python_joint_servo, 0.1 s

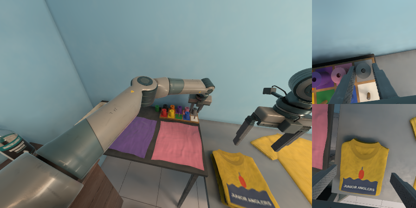R joints 104 64 -87 127 -75 99 -116, 457 -325 1008, 0 0 -100, 1 -100 0, 128. L joints 95 -9 -103 54 -98 71 -116, 778 -144 895, 38 -1 -92, -4 -100 -1, 40. Torso joints 639. Base. Head 11 36. Camera 142 14 1381, 79 16 -58, 20 -98 0
right.servo_j([1.822, 1.112, -1.518, 2.220, -1.315, 1.720, -2.021])
right.gripper.move(0.128)
left.servo_j([1.652, -0.161, -1.803, 0.935, -1.718, 1.234, -2.027])
left.gripper.move(0.040)
torso.move(0.639)
base.move(0.000, 0.000, 0.000)
head.move(0.200, 0.621)

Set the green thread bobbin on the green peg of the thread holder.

left.servo_j([1.690, -0.143, -1.790, 0.994, -1.705, 1.263, -1.996])
